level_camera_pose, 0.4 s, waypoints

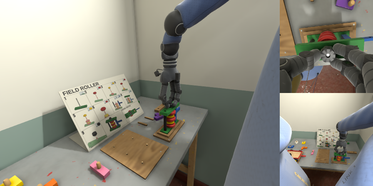R 129 266 594, 0 100 -1, 74 1 68, 18, tips 0 -21 176, 15 21 178, -15 19 178. Base. Camera 423, -2 32 95, 100 7 0
R532567399500600499574501568018t500500500i500500500m500500500 B500500500

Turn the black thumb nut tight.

R532567399500600500600500491003t500520492i500484494m500485494
